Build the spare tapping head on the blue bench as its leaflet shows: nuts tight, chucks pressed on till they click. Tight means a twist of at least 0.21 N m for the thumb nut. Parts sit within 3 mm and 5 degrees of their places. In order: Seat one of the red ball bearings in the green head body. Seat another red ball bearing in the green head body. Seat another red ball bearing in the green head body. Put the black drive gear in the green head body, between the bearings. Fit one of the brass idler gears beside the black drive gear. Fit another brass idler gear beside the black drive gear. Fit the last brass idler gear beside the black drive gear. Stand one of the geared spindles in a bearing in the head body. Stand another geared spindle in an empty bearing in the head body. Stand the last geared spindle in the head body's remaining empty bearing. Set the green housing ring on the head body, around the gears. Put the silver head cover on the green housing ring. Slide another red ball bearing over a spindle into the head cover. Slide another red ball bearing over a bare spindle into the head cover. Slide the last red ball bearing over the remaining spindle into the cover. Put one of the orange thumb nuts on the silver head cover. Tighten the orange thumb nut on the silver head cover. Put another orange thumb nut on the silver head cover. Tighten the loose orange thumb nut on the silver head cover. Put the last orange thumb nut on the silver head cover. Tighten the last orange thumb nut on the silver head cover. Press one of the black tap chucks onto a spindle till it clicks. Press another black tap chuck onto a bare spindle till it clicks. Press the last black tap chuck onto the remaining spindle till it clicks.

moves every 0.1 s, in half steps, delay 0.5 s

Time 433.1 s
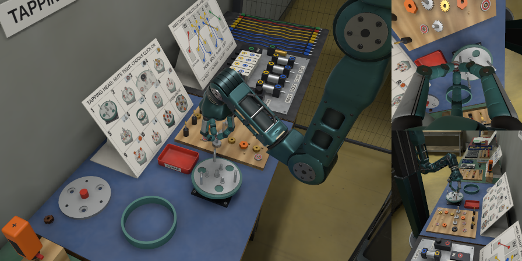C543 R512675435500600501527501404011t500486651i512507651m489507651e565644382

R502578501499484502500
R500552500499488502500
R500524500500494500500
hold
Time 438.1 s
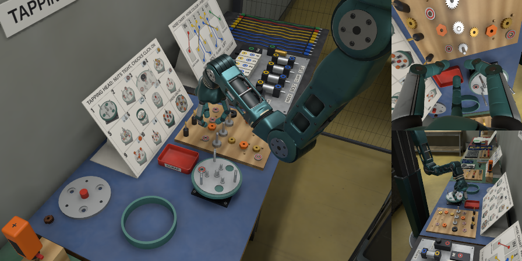C543 R511682465500600499532499405035t500474652i522513652m478513652e555641398

R514514588504510501500
R511510566504510499500
R506504535503506499500
hold
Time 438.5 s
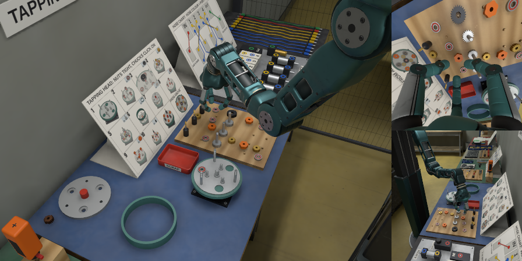C543 R515685488500600499524499403035t500474652i522513652m478513652e551634414

hold
hold
hold
hold
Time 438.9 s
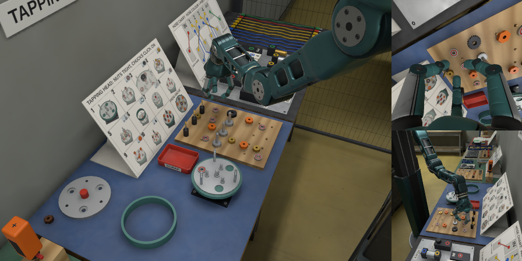C543 R519688507500600499516499401035t500474652i522513652m478513652e548624430

R497502501
R497502501
hold
hold
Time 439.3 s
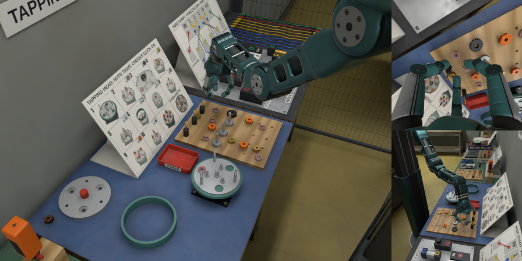C543 R519688508500600500515500401035t500474652i522513652m478513652e548623431

R500500500
R500510500e500510500
R500526500e500528500
R500542500e500540500
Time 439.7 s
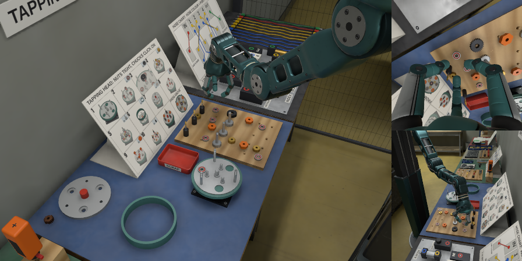C543 R519689509500600500515500401035t500474652i522513652m478513652e547623431

R500546500e500542500
R500542500e500540500
R500532500e500540500
R500516500e500524500
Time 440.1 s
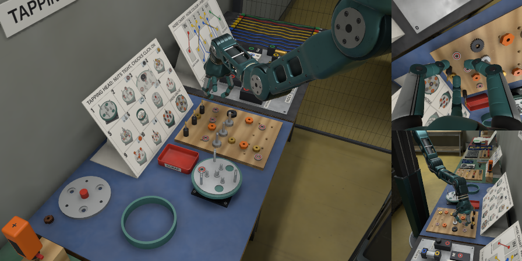C543 R519690509500600500515500401035t500474652i522513652m478513652e547623431

hold
hold
hold
hold
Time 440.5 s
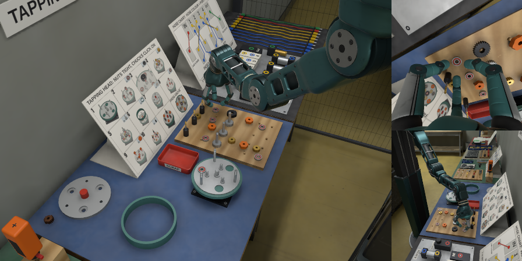C543 R519700509501600500515500401035t500474652i522513652m478513652e547632431

R500510500
R501518498
R501524498
R500526500
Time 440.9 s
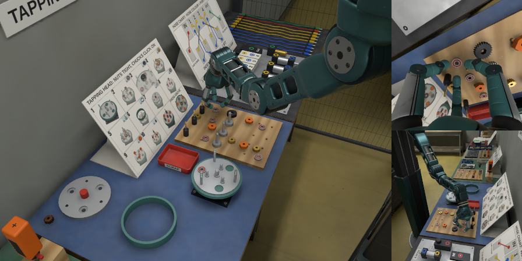C543 R519701509500600500515500401035t500474652i522513652m478513652e547635431

R500520500
R500512500
hold
hold
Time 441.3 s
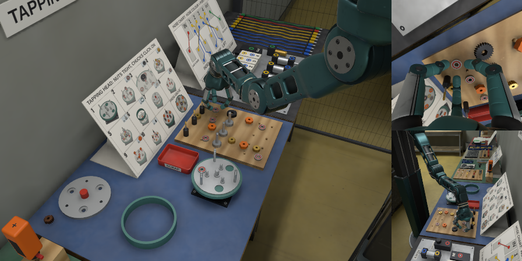C543 R519703509501600500515500401035t500474652i522513652m478513652e547635431

Rt500503500i498499500m502499500
Rt500505500i496497500m504498500
hold
Rt500505500i496497500m504498500
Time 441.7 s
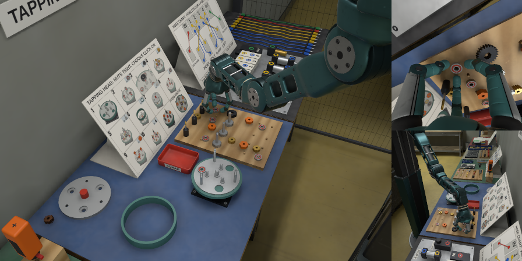C543 R519707508500600500515500401035t500474652i522513652m478513652e547634432

Rt500505500i495497500m504498500
Rt500505500m504498500
Rt500501500i499499500m501500500
Rt500505497i493496496m507496496
Rt500510495i487493493m513493493
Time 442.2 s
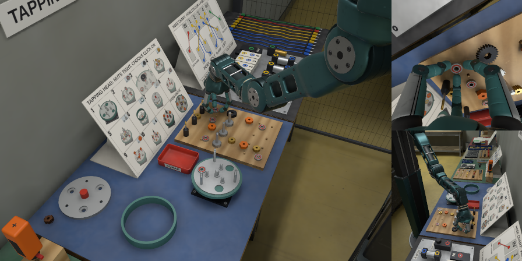C543 R519707508500600500515500401027t500479652i519511653m481511652e547634432

Rt500511495i485492492m515492492
Rt500504498i493496497m507496497
Rt500502499i495497497
Rt500503499i493496497m506496497
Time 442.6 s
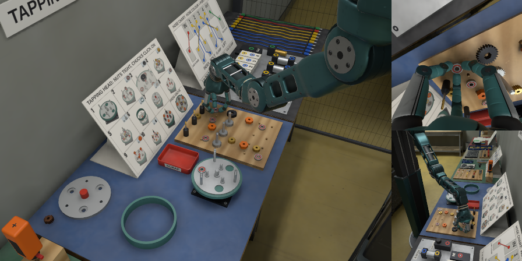C543 R519707509500600500515500401022t500482653i517510653m483510653e547634432

Rt500504498i492496496m508496496
Rt500505498i491495496m509495496
Rt500506497i490494495m510494495
R500494500t500507497i489494494m511494494e500490500
R500478500t500508496i488493493m512493493e500474500
R500462500e500462500
R501458498e500458500
R501468498e500464500
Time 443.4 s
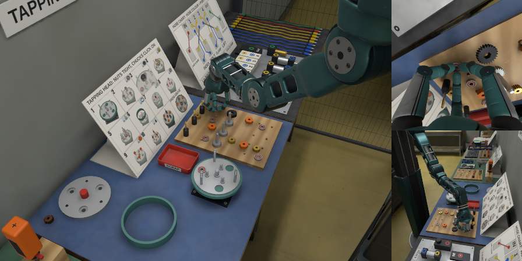C543 R519706509500600500515500401011t500487650i512507651m488507651e547634432

R500484500e499480502
hold
hold
hold
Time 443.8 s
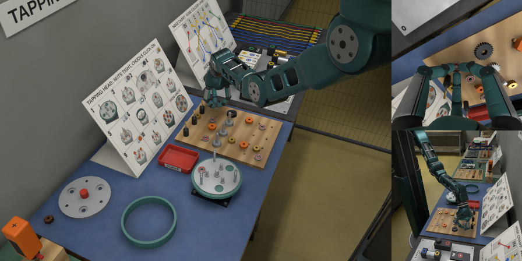C543 R519701509500600500515500401011t500487651i512507651m488507651e547629432

hold
R501476490500498500500
R499456477500496500500
R497454444500494500500
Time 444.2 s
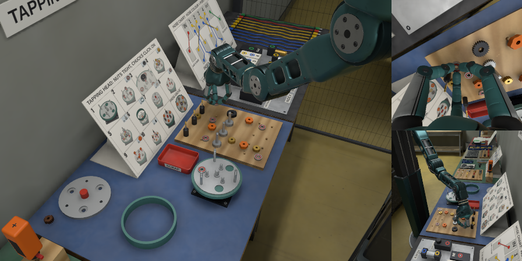C543 R519698508500600500515500401011t500487651i512507651m488507651e547624432

R499462411500494500500
R498472392500494500500
R498476388498494499500
R495478389498494499500
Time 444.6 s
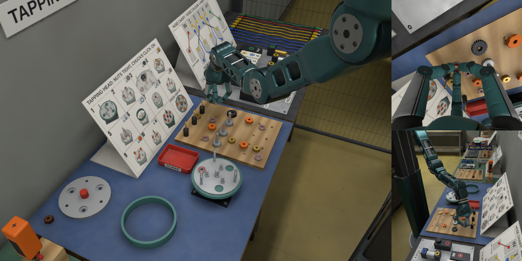C543 R519694507500600500516500401011t500487651i512507651m488507651e547626431

R495480389498494499500
R497480390496494499500
R497480390496492501500
R497480390498492499500
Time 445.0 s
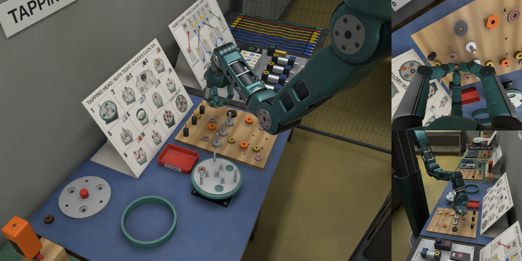C543 R518687489500600501521501402011t500487651i512507651m488507651e552637415

R498480388498494499500
R496480387498494499500
R495480389498494499500
R496480392498494499500
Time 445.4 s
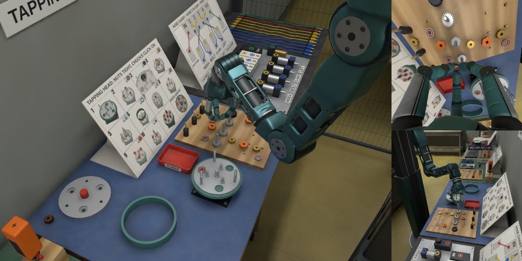C543 R518682465500600501525501403011t500487651i512507651m488507651e557644398

R497478390498494499500
R497478390498494499500
R496484394496494501500
R497502411496494501500
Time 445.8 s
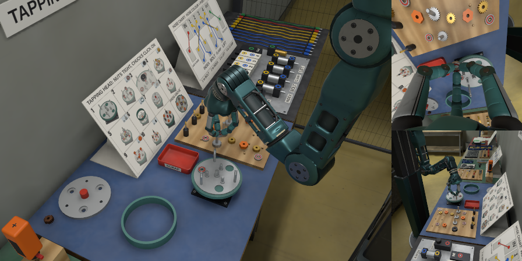C543 R517677441500600501530501405011t500487651i512507651m488507651e565647384

R496526432498494499500
R497564461498494499500
R498592485498494499500
R501590496498494499500
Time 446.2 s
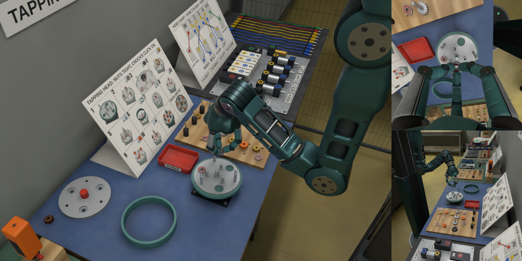C543 R517672418500600502534501406011t500487651i512507651m488507651e574647377

R500570500499494502500
R500540500499496502500
R500514500
hold
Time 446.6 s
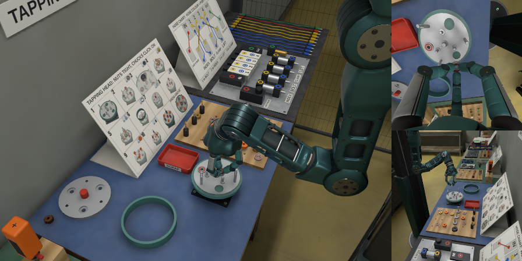C543 R516681406500600501538500408011t500487651i512507651m488507651e582647376

hold
hold
hold
hold
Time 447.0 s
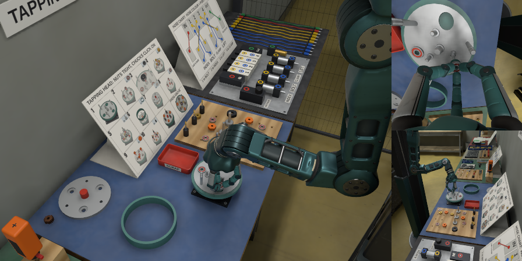C543 R516694405500600500542500409011t500487651i512507651m488507651e587646375

R500498500
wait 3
R497504501498500485500
R496510501498500472500
R494512500498500479500
R496512501499500491500
hold
R498502499
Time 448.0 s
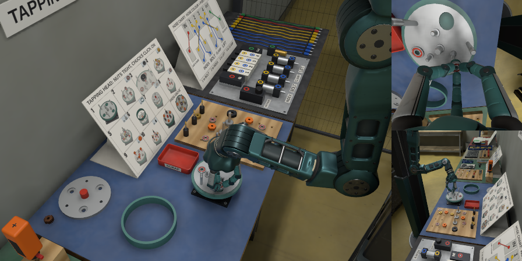C543 R516693406500600500542500409011t500487651i512507651m488507651e587646374

R496502501
hold
R497504501500500506500
R502504501502500513500
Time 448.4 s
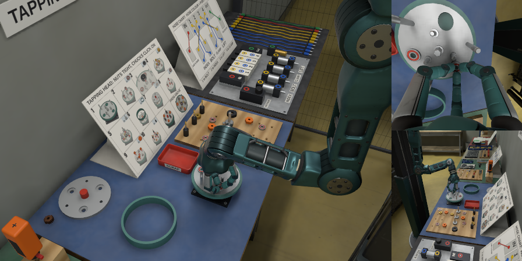C543 R516696406514599499541493409011t500487651i512507651m488507651e579647377

R504502499502500520500
R506502500502500520500
R504502499500500513500
R503500499501500504500
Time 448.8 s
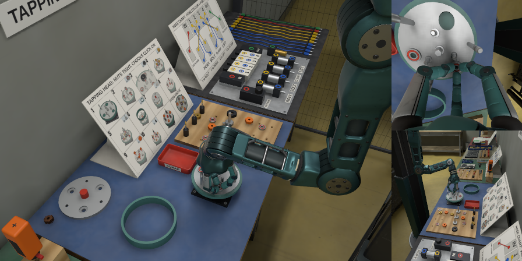C543 R515696406514599499541493409011t500487651i512507651m488507651e578647377

hold
hold
R500502500
hold
